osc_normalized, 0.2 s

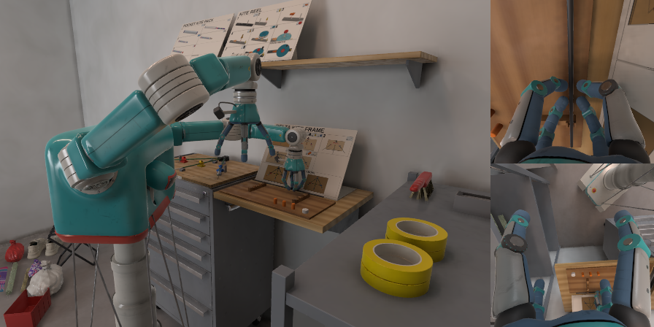R 395 -141 270, 0 0 -100, 0 100 0, 126, tips 0 -73 123, 72 0 123, 0 72 123, -72 0 123. L 589 279 34, -1 1 -100, -8 100 1, 21, tips 0 17 123, 17 0 123, 0 -17 123, -17 0 123. Base. Camera 410 -944 431, -2 97 -24, 100 2 0

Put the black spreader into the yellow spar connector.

[0.000, 0.000, 0.000, 0.000, 0.000, 0.000, -1.00, 0.000, 0.000, 0.000, 0.000, 0.000, 0.000, 0.000, 0.000, 0.000, 0.000, 0.000, 0.000, -0.001, -0.002, -0.018, 0.000, 0.000, 0.000, 0.67, 0.000, 0.000, 0.000, 0.000, 0.000, 0.000, 0.000, 0.000, 0.000, 0.000, 0.000, 0.000, 0.000, 0.000, 0.000]
